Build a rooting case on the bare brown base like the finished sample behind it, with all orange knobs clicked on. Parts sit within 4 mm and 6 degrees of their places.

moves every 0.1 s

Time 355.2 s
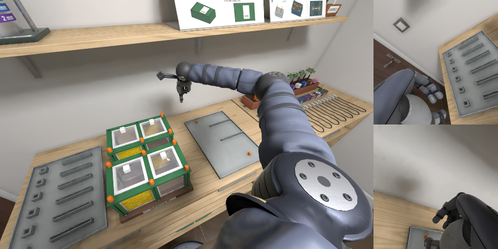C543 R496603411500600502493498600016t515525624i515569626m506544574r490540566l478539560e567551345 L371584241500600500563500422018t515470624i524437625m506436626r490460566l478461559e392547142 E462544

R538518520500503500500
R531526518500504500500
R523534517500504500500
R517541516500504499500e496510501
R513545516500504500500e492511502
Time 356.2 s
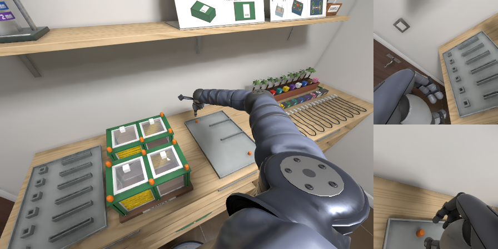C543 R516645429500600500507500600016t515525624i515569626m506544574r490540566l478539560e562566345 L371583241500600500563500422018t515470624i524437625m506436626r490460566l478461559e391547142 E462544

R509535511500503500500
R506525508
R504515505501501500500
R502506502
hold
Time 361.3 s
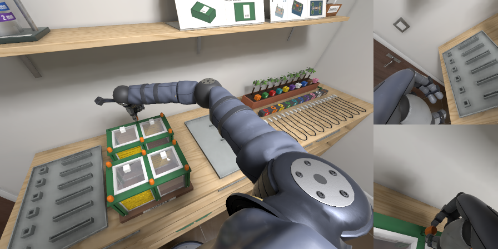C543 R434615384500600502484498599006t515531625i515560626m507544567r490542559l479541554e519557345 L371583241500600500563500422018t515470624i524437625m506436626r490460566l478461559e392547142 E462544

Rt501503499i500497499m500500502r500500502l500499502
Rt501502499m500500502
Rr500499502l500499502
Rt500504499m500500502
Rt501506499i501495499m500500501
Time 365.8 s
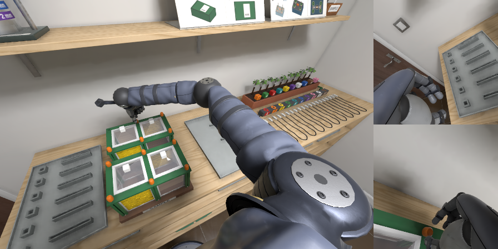C543 R434618384500600502484498599011t515528624i515565625m506544574r490540566l478539559e518557344 L371583241500600500563500422018t515470624i524437625m506436626r490460566l478461559e392547142 E462544

R500511500i500495500
Rt500503500i500497500
Rt500502500i500497499l501500500
Rt500506499i501493498m500500498r500500498l501500499
Rt501509497i502489496m500500497r500500497l501500497
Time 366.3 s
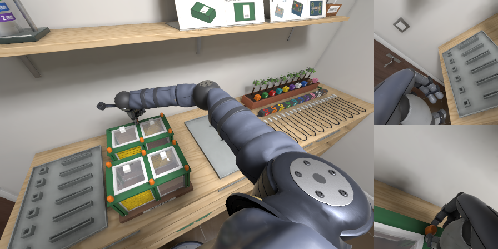C543 R434621384500600502483498599005t516531624i516560625m506544573r490540565l479539559e518558344 L371583241500600500563500422018t515470624i524437625m506436626r490460566l478461559e392547142 E462544

Rt501510497m500500497
R500498500m500500497r500500497
R500494500t500510497m500500497r500500497l501500498
R500493500m500500497l501501498
Rm500500497r500500497l500501498
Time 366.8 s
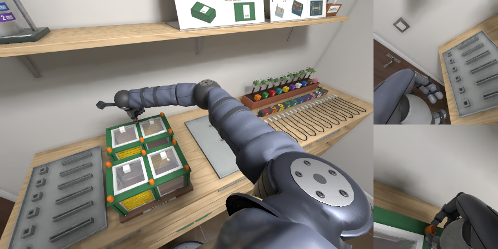C543 R434619384500600502484498599004t516532624i516559625m506544569r491540561l479539555e518557344 L371583241500600500563500422018t515470624i524437625m506436626r490460566l478461559e392547142 E462544

R500498499m500500497r500500497l500500498
hold
Rm500500497r499501497l500500498
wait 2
R500500500t501510497m500501498r500501499l500501499
R500501500
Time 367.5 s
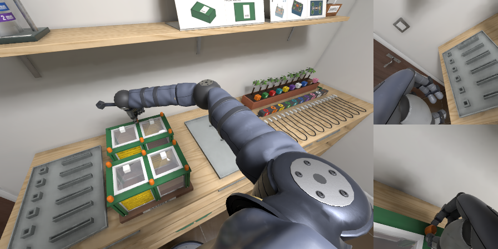C543 R434619384500600502484498599005t516532624i516559625m507544564r490541557l479540552e518558344 L371583241500600500563500422018t515470624i524437625m506436626r490460566l478461559e392547142 E462544

R500502500
R500502500r500502499l500501499
hold
R501501499t500505499i500495499r500501500
Rt500499500i500499500r500499501l500499501
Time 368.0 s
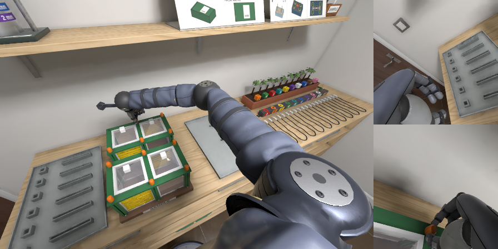C543 R434621384500600502484498599005t516532624i516559625m507545563r490543556l478542551e518558344 L371583241500600500563500422018t515470624i524437625m506436626r490460566l478461559e392547142 E462544

Rt500498500i500501500
R500500500t500497500i500502500
R500500500t500497500i500503500
hold
Rt500499500i500503500m500500502r500499501l501500501
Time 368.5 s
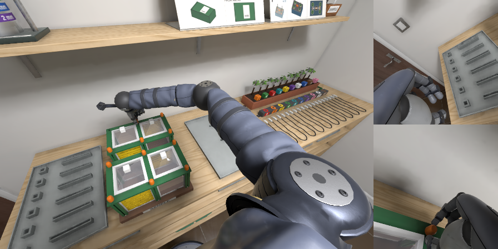C543 R434621384500600502483498599011t515528624i516563625m507545563r490542557l478541552e518558344 L371583241500600500563500422018t515470624i524437625m506436626r490460566l478461559e392547142 E462544

Rt500499500i500503500m500501504r500499502l500500503
Ri499503500m500499506r500499506l501499503
Rt500498500i499503500m500497506l501498504
R500496500m500499506l501499505
R501488500m500500505r500500502
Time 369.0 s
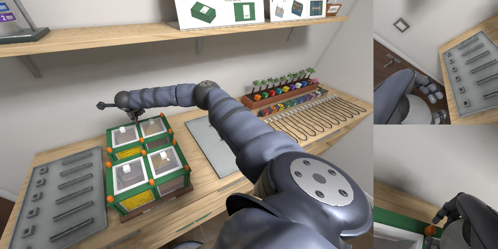C543 R434619384500600502484498599014t515526624i515567625m507543571r490540563l479539557e518558344 L371583241500600500563500422018t515470624i524437625m506436626r490460566l478461559e392547142 E462544

R503479501t500498500i500502500m500500502r500500502
R508471502m499500502r500500502
R516469501r500500502l500500501
R527473501
R538482501t500500501
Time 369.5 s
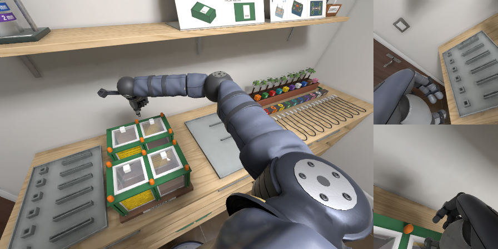C543 R443605384500600503484497599016t515525624i515569625m506543574r490540566l479539559e526552347 L372583241500600500563500422018t515470624i524437625m506436626r490460566l478461559e392547142 E462544

R546490500
R551496498e550496503
R553499497e551496500
R553499496e552497496 Le500500500
R553500496
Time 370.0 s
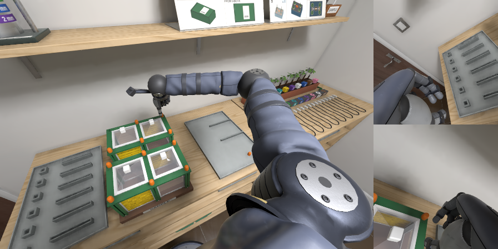C543 R471603383499600503484497599016t515525625i515569625m506543574r490540566l479539560e553550348 L371584241500600500563500422018t515470624i524437625m506436626r490460566l478461559e392546142 E462544

R553500496
R553500497499500499500
R553500497
R553500497499500500500
R553501496
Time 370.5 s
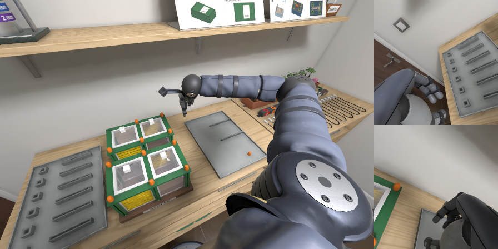C543 R500603381500600502484498599016t515525625i515569625m506543574r490540566l479539560e581551338 L371583241500600500563500422018t515470624i524437625m506436626r490460566l478461559e392547142 E462544

R552503495
R550508495
R548514494
R546521493
R544526492499500500500
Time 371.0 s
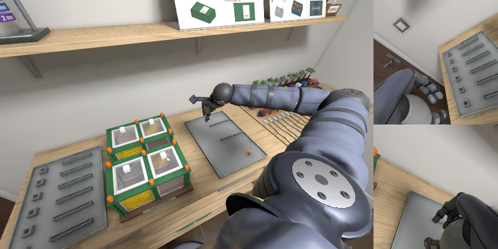C543 R527611378500600502483498599016t515525625i515569625m506543574r490540566l479539560e603552321 L371583241500600500563500422018t515470624i524437625m506436626r490460566l478461559e392547142 E462544

R543528491
R543529490e523501468
R543529491e520501468 Le500499500
R543529491
R543529491
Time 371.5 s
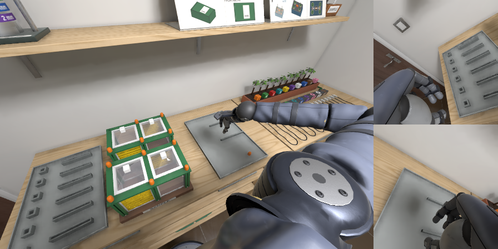C543 R550627373499600501483499599016t515525625i515569625m506543574r490540566l479539560e615552304 L371583241500600500563500422018t515470624i524437625m506436626r490460566l478461559e392546142 E462544

R544531490
R543529491
R543529491499500499500
R543529491e507498483
R544530491e505502486
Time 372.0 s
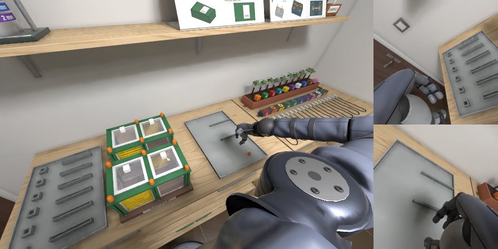C543 R574643368500600500483500599016t515525625i515569625m506543574r490540566l479539560e620549293 L371583241500600500563500422018t515470624i524437625m506436626r490460566l478461559e392546142 E462544

R542528491e504501489
R539526491e503503492
R533522493
R524517495
R514510497
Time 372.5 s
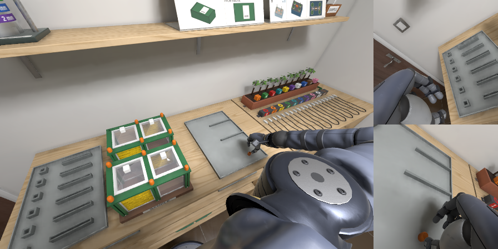C543 R592655364500600500483500599016t515525625i515569625m506543574r490540566l479539560e622551289 L371584241500600500563500422018t515470624i524437625m506436626r490460566l478461559e392546142 E462544

R506503499
hold
hold
hold
R499504500
R499507500
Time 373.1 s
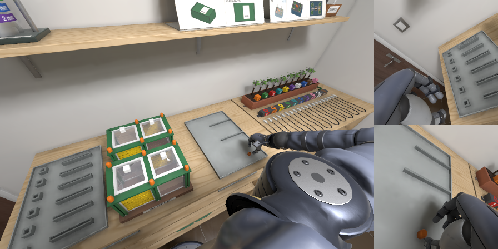C543 R593656364500600500483500599016t515525625i515569625m506543574r490540566l479539560e622552289 L371584241500600500563500422018t515470624i524437625m506436626r490460566l478461559e392546142 E462544

R500510500
R500513499
R499514499
R499512500t500505500i500497500
R500509500t500506500i500496500
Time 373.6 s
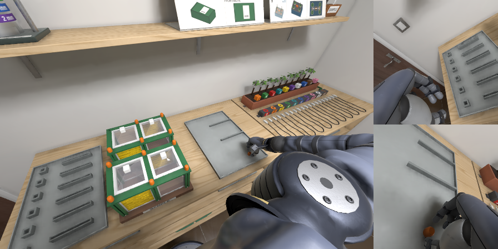C543 R592663364500600500483500599015t515526625i515569625m506543574r490540566l479539560e621558289 L371584241500600500563500422018t515470624i524437625m506436626r490460566l478461559e392546142 E462544

R501507500t500506500
Rt500505500i500496500
Ri500496500
Ri500496500
Rt500502499i500499499
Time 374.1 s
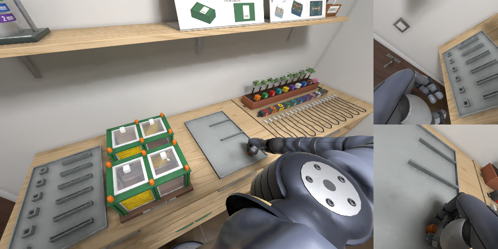C543 R592665364500600500483500599006t515533625i516563625m506543574r490540566l479539560e621560289 L371584241500600500563500422018t515470624i524437625m506436626r490460566l478461559e392546142 E462544

Rt500507498i500495498m500500499r500500499l500500499
Rt501511496i501491497m500500497r500500497l501500497
Rt501512496i501490497
Rm500500497r500500497
R500499500t501510497i502490497m500500497r500500497l501500498
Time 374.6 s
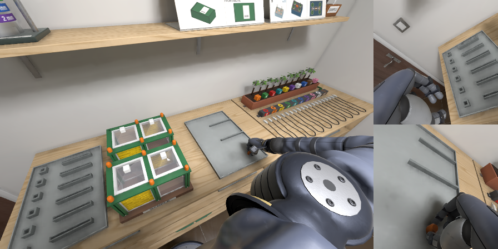C543 R593665364500600500483500599003t515535624i515562625m506544571r490540563l479539557e621560289 L371584241500600500563500422018t515470624i524437625m506436626r490460566l478461559e392546142 E462544

R499495500m500500497l500500498
R498490500m500500497r500500497l500500498
R494483501m500500497r500500497l500500498
R487476503
R477470505m500500497r500501498l500501498
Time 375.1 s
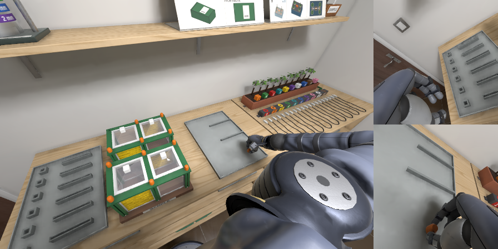C543 R590657365500600500483500599003t515535624i516562625m506544567r491540559l479539554e621554289 L371584241500600500563500422018t515470624i524437625m506436626r490460566l478461559e392546142 E462544

R470467507
R465467509m500500497r499501498l500501498
R462466509
R461466509
R461466509m500501499r500502499l500501499e497502509
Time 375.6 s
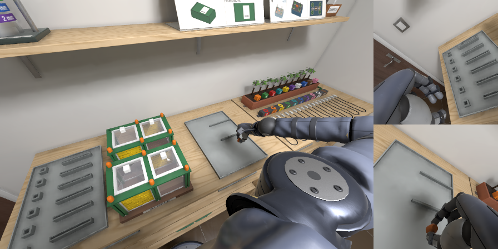C543 R571639369500600500483500599003t515535624i516562625m506544563r490541556l478541551e620549293 L371584241500600500563500422018t515470624i524437625m506436626r490460566l478461559e392546142 E462544

R461466510
R461465510
R461466509
R461468509
R458471509501500501500
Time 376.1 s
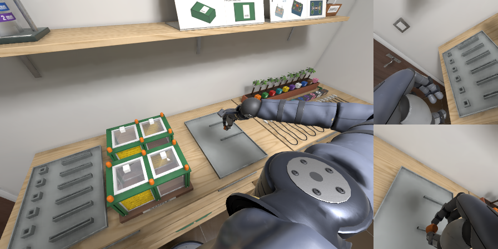C543 R549620374500600500483500599003t515535624i516562625m506545563r490543556l478542551e616550303 L371583241500600500563500422018t515470624i524437625m506436626r490460566l478461559e392546142 E462544

R456475508
R454481507
R451486507
R449490506
R448492506
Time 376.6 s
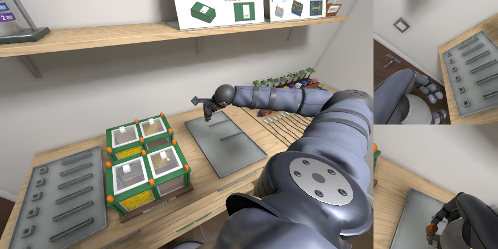C543 R523610378500600501484499599003t515535624i516562625m506545563r490543556l478542551e603553322 L371583241500600500563500422018t515470624i524437625m506436626r490460566l478461559e392546142 E462544

R448491506t503510497i501490497
R449491505e458498534
R448492505e455496531
R448492505501500500500e454497527
R449492505e453498523
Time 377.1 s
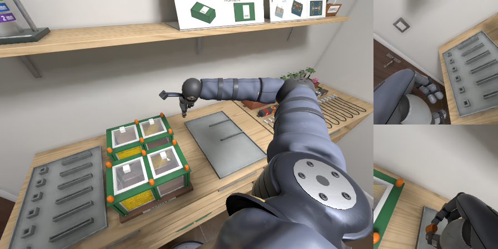C543 R495606381500600501484499599003t516535624i516562625m506545563r490543556l478542551e579552340 L371583241500600500563500422018t515470624i524437625m506436626r490460566l478461559e392546142 E462544

R449491506t500510497
R449492505
R449492504
R448494502
R449498500e450498506
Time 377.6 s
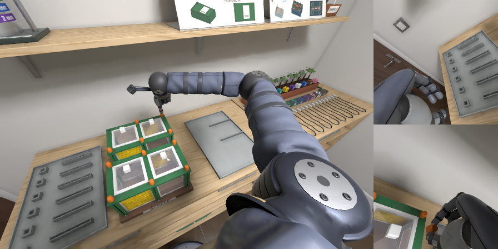C543 R467602383500600501484499599003t515535624i516562625m506545563r490543556l478542551e552552348 L371584241500600500563500422018t515470624i524437625m506436626r490460566l478461559e392546142 E462544

R450504496e451499502 Le500501500
R450507492e451502499
R451510489e451504496
R451511488
R451513487
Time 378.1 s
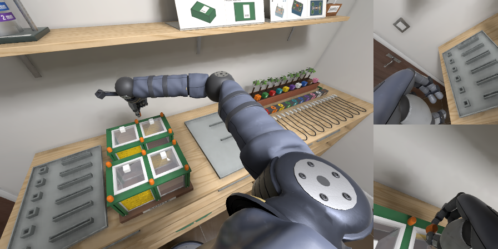C543 R439606379500600501484499599003t515535624i516562625m506545563r490543556l478542551e525552346 L371583241500600500563500422018t515470624i524437625m506436626r490460566l478461559e392546142 E462544

R451513487501500501500
R450512488
R451512488501500500500
R454511488e452506472
R459511489e456504470 Le500501500
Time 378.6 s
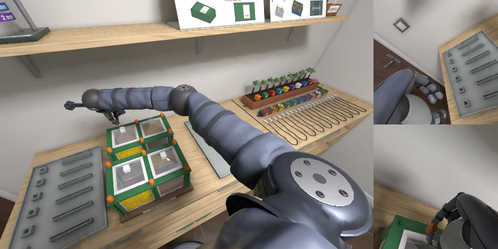C543 R413613372500600502484498599003t515535624i516562625m506545563r490543556l478542551e497558335 L371584241500600500563500422018t515470624i524437625m506436626r490460566l478461559e392546142 E462544

R468508492
R478505495
R489502498
hold
hold
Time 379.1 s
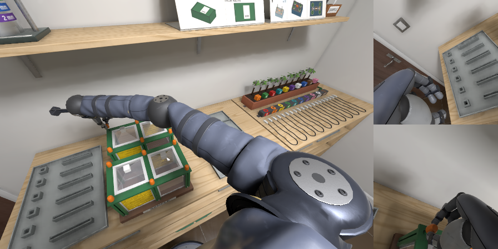C543 R402616369500600502484498599003t515535624i516562625m506545563r490543556l478542551e485559325 L371583241500600500563500422018t515470624i524437625m506436626r490460566l478461559e392547142 E462544

hold
R500502500
R500504500
R501506500
R501507500
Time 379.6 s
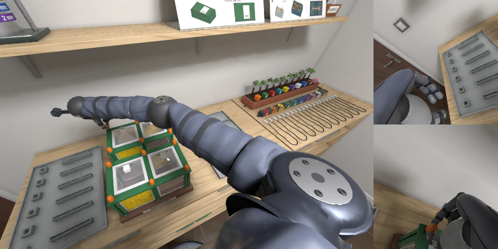C543 R402617369500600502484498599003t515535624i516562625m506545563r490543556l478542551e486560325 L372584241500600500563500422018t515470624i524437625m506436626r490460566l478461559e392547142 E462544

R501507500
R500506500t501507498i501492498
R500503500t500502499i500497499
Rt500499500i500501500
Rt500498500i500502500
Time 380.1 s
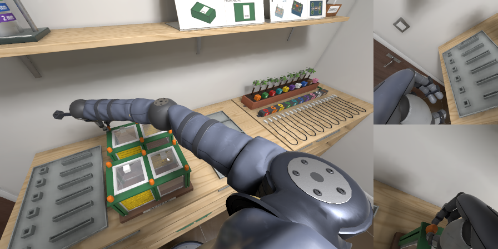C543 R402620369500600502484498599005t515534624i516563625m506545563r490543556l478542551e485562325 L371583241500600500563500422018t515470624i524437625m506436626r490460566l478461559e392547142 E462544

Rt500497500i500504500
hold
Ri500502500
Rt500496500i500500501m500499505r500498504l500499504
R500499500t500496500m500499506r500499504l500499503
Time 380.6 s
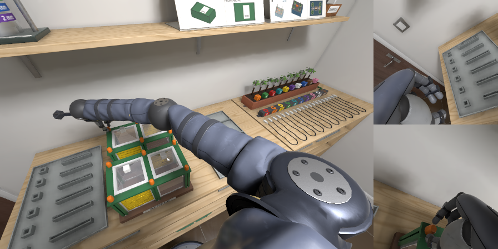C543 R402620369500600502484498599010t515531624i516567625m506544563r490542556l478541551e485562325 L371583241500600500563500422018t515470624i524437625m506436626r490460566l478461559e392547142 E462544

R500495501t500496500i499500500m500500506r500498507l501498506
R500490500m500500503l500500503
R501489496m500500502r500500504l500500503
R503491491i500501500m500500502r500500502l500500502
R504495489m500500502r500500502
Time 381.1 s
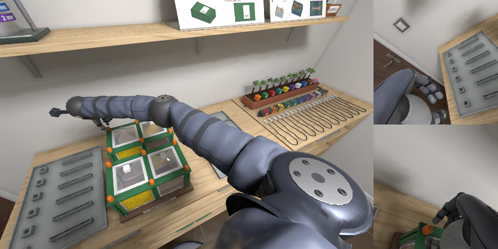C543 R403616367500600502483498599014t515527624i515567625m506544570r490541564l478540557e487560326 L371583241500600500563500422018t515470624i524437625m506436626r490460566l478461559e392547142 E462544

R504499490m500500502
R502504493m500500502r500500502l501500501
R501508498m500500502
R501511500m500500502
R502516499m500500502l500499501
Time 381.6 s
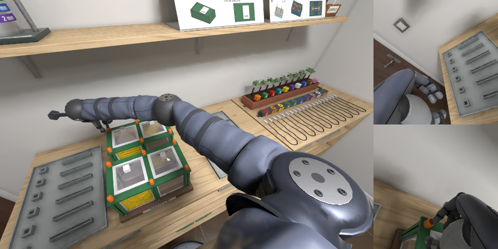C543 R403616365499600503484496599014t515527624i515568625m506543572r490541566l479540559e488560328 L371583241500600500563500422018t515470624i524437625m506436626r490460566l478461559e391547142 E462544

R502520499i500500501
R502521500
R501522500
R501520501
R500512500
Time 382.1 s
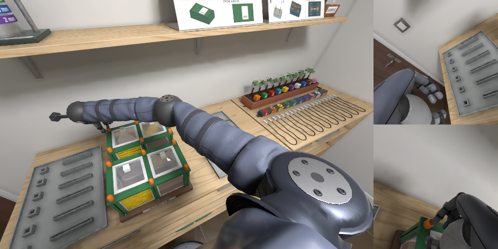C543 R403617366498600506484494598013t515527624i515566625m506543574r490541566l479539560e488561329 L371583241500600501563501422018t515470624i524437625m506436626r490460566l478461559e391547143 E462544

R499503500e499495499
R498498500
R499495502
R499496506i499501501
R498499511i499500500
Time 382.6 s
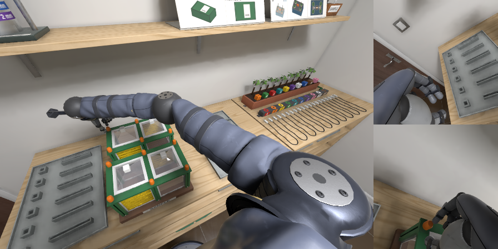C543 R403615366500600503484497599014t515527624i515568626m506543574r490541566l479539560e488558327 L372583241500600500563500422018t515470624i524437625m506436626r490460566l478461559e392547142 E462544

R497504511i500499499
R497508509t500503500i501492499
R499512505
R500514502i500495500
R500509500t500503501i500498500
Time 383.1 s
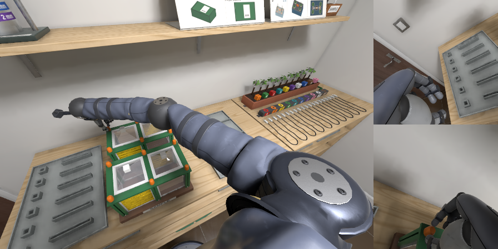C543 R402620369500600502484498599008t515529624i516561625m506543574r490541566l479539560e485561324 L372583241500600500563500422018t515470624i524437625m506436626r490460566l478461559e392547142 E462544

hold
Rt500504500
Ri501495499r500500499
Rt501507497i502490497m500500498r500500497l500501498
Rt501509497i502488496m500500497l501500497
R501497500t501508497i501491497m500500497r500500497l501501497
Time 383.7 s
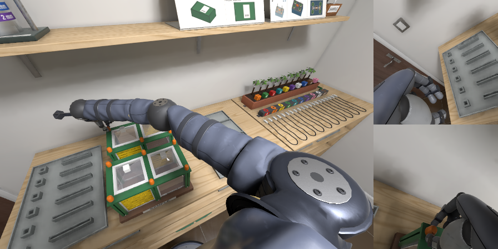C543 R402620369500600502484498599005t515532624i516559625m506543572r490541564l479539558e485562324 L371583241500600500563500422018t515470624i524437625m506436626r490460566l478461559e392547142 E462544

R500494500t501510497i501491497m500500497r500500497l501501497
R500494500i501490497m500500497r500500497
Rm500500497r500500497l500500498
R500497500t501511497m500500497r500500497l500500498
hold
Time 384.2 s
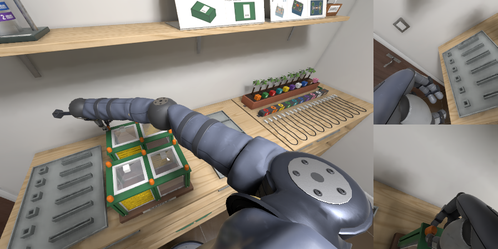C543 R402619369500600502484498599005t515532624i516558625m507544568r490541560l479540554e485561324 L371583241500600500563500422018t515470624i524437625m506436626r490460566l478461559e392547142 E462544

Rm500500497r500501497l500501498
hold
R500499499t501509498i501491497m500500497l500501498
R500500499t501508498i501492498m500501498r499501499
R501502500m500501498r499501499l500501499
